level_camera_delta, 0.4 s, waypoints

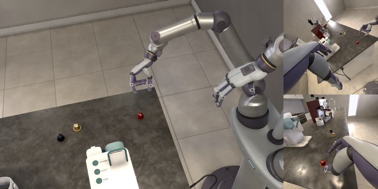R -44 1174 1027, 13 75 -65, -99 4 -14, 25, tips 17 19 137, 25 83 138, 5 36 99, -11 31 88. L 284 869 732, 0 100 0, 99 0 14, 106, tips 17 12 136, 28 -115 137, 6 -116 138, -18 -116 134. Camera 1291, -3 76 65, 100 4 0

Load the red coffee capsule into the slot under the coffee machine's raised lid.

R469555496495501499500t500501500i500499500m500500500r500500500 L500500500500500500500
